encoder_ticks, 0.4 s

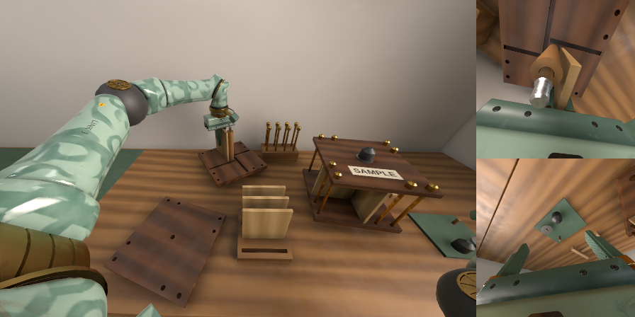R joints 88 -17 44 76 87 133 95, 696 -323 903, 34 -1 -94, 1 100 -1, 110. L joints 125 46 -119 58 -103 100 -138, 643 441 873, 1 1 -100, -91 42 0, 8. Torso joints 170. Base. Head 36 37. Camera 218 51 1215, 65 47 -60, 58 -81 0
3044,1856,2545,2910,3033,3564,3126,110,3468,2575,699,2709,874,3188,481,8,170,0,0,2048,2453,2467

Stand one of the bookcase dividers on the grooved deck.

3045,1857,2544,2908,3035,3563,3129,110,3453,2570,702,2693,882,3184,473,0,169,0,0,2048,2453,2467
